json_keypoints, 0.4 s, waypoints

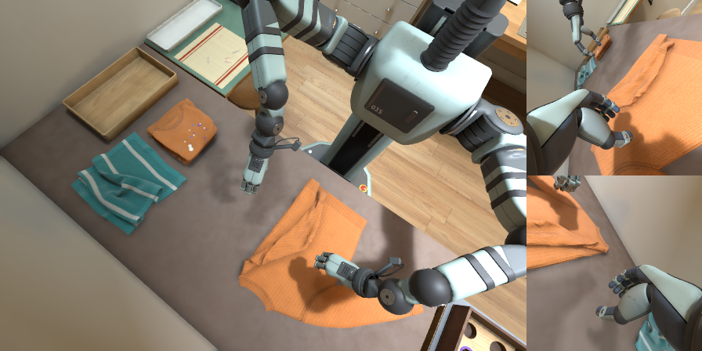R 490 -191 904, 0 -1 -100, 96 29 0, 36, tips 12 15 105, 18 64 105, 3 63 106, -11 64 103. L 542 115 873, 0 -3 -100, -6 100 -3, 36, tips 13 -15 104, 17 -64 105, 3 -64 105, -11 -65 102. Base. Camera 711 -55 1616, -33 -18 -93, -61 79 7
{"right": {"points": [489.6, -189.7, 1023.6, 462.9, -198.5, 903.6, 516.3, -182.6, 903.5], "thumb": [12.0, 15.2, 104.5], "index": [17.5, 63.5, 105.3], "middle": [3.0, 63.4, 105.5], "ring": [-10.8, 63.5, 102.6]}, "left": {"points": [541.3, 117.9, 993.4, 540.0, 142.9, 872.7, 543.3, 86.7, 874.1], "thumb": [12.7, -14.6, 104.4], "index": [17.5, -63.6, 105.3], "middle": [3.2, -63.6, 105.2], "ring": [-10.9, -64.5, 102.4]}, "base": [0.0, 0.0, 0.000]}

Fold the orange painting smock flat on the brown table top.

{"right": {"points": [489.5, -190.5, 1023.5, 462.7, -199.4, 903.5, 516.3, -183.3, 903.4], "thumb": [12.2, 15.7, 104.6], "index": [17.5, 63.6, 105.3], "middle": [3.0, 63.5, 105.5], "ring": [-10.8, 63.6, 102.6]}, "left": {"points": [555.5, 148.3, 995.9, 553.3, 172.7, 875.0, 557.8, 115.9, 876.9], "thumb": [12.8, -14.3, 104.4], "index": [17.5, -62.9, 105.3], "middle": [3.2, -64.3, 105.2], "ring": [-10.9, -64.3, 102.4]}, "base": [0.0, 2.1, 0.000]}
